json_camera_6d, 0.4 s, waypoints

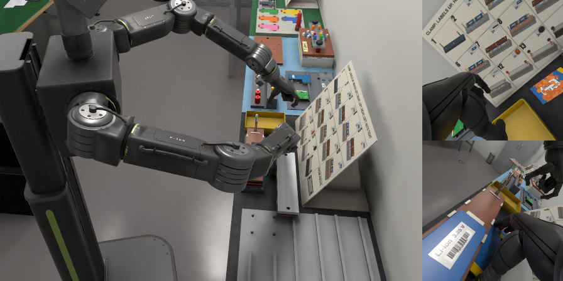R 190 65 1310, -7 77 64, 11 -63 77, 81, tips 13 -17 99, 17 93 103, 3 96 102, -11 96 98, -23 93 81. L 251 -121 1413, 1 77 63, -99 -6 9, 35, tips 13 -7 94, 13 -72 95, 5 -36 62, -8 -33 55, -18 -33 50. Base. Camera 899, -1 -78 -63
{"right": {"position": [0.190, 0.065, 1.310], "rotation": [-0.991, -0.127, 0.041, 0.113, -0.631, 0.768], "gripper": 0.081, "thumb": [0.013, -0.017, 0.099], "index": [0.017, 0.093, 0.103], "middle": [0.003, 0.096, 0.102], "ring": [-0.011, 0.096, 0.098], "little": [-0.023, 0.093, 0.081]}, "left": {"position": [0.251, -0.121, 1.413], "rotation": [-0.113, 0.629, -0.769, -0.994, -0.065, 0.093], "gripper": 0.035, "thumb": [0.013, -0.007, 0.094], "index": [0.013, -0.072, 0.095], "middle": [0.005, -0.036, 0.062], "ring": [-0.008, -0.033, 0.055], "little": [-0.018, -0.033, 0.050]}, "base": [0.000, 0.000, 0.000]}

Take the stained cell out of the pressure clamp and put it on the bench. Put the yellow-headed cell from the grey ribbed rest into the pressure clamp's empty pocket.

{"right": {"position": [0.189, 0.070, 1.316], "rotation": [-0.991, -0.131, 0.039, 0.114, -0.633, 0.766], "gripper": 0.081, "thumb": [0.013, -0.017, 0.099], "index": [0.017, 0.096, 0.101], "middle": [0.003, 0.096, 0.101], "ring": [-0.011, 0.097, 0.098], "little": [-0.023, 0.093, 0.081]}, "left": {"position": [0.251, -0.121, 1.414], "rotation": [-0.112, 0.628, -0.770, -0.994, -0.069, 0.088], "gripper": 0.035, "thumb": [0.013, -0.007, 0.094], "index": [0.013, -0.072, 0.095], "middle": [0.005, -0.036, 0.063], "ring": [-0.008, -0.033, 0.055], "little": [-0.018, -0.033, 0.049]}, "base": [0.000, 0.000, 0.000]}
